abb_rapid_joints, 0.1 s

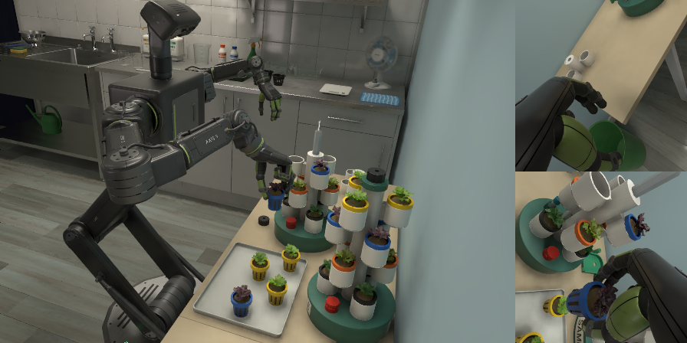R joints 92 56 -83 129 68 -66 19, 434 -140 233, 25 -17 -95, 60 80 1, 46, tips 15 15 124, 24 76 125, 6 75 125, -10 42 56, -22 42 51. L joints 106 128 -89 108 113 -82 -50, 204 538 213, 0 0 -100, -86 50 0, 62, tips 15 -9 125, 24 -85 125, 6 -85 125, -10 -40 66, -21 -39 59. Torso joints 382. Base. Camera 649 -1027 734, -26 86 -44, 95 32 6
T_ROB_R: MoveAbsJ [91.7,56.4,-82.6,129.3,67.8,-66.1,19.0], vmax, fine, tool0;
T_ROB_R: g_MoveTo 45.8;
T_ROB_R: Set_thumb [14.9,14.6,124.4];
T_ROB_R: Set_index [24.3,75.8,125.3];
T_ROB_R: Set_middle [6.2,75.0,125.2];
T_ROB_R: Set_ring [-10.3,41.9,56.2];
T_ROB_R: Set_little [-21.9,41.6,51.3];
T_ROB_L: MoveAbsJ [106.0,128.4,-89.1,107.7,113.0,-81.8,-49.9], vmax, fine, tool0;
T_ROB_L: g_MoveTo 61.6;
T_ROB_L: Set_thumb [15.0,-8.5,124.5];
T_ROB_L: Set_index [23.7,-85.0,125.4];
T_ROB_L: Set_middle [5.9,-85.3,125.2];
T_ROB_L: Set_ring [-9.8,-40.1,66.2];
T_ROB_L: Set_little [-21.0,-39.4,59.4];
Set_torso [381.7];
Set_base [0.0,0.0,0.0];

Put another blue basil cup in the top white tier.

T_ROB_R: MoveAbsJ [94.7,48.3,-80.2,126.0,71.5,-68.6,19.2], vmax, fine, tool0;
T_ROB_R: g_MoveTo 31.0;
T_ROB_R: Set_thumb [16.9,27.6,122.4];
T_ROB_R: Set_index [23.3,68.8,124.3];
T_ROB_R: Set_middle [6.0,69.7,124.0];
T_ROB_R: Set_ring [-10.5,42.1,56.0];
T_ROB_R: Set_little [-21.5,41.6,51.2];
T_ROB_L: g_MoveTo 61.8;
T_ROB_L: Set_thumb [15.1,-8.0,124.5];
T_ROB_L: Set_index [23.6,-85.8,125.4];
T_ROB_L: Set_middle [5.8,-85.2,125.2];
T_ROB_L: Set_ring [-9.9,-40.0,65.9];
T_ROB_L: Set_little [-20.7,-39.4,59.4];
Set_base [-0.1,-0.1,0.0];
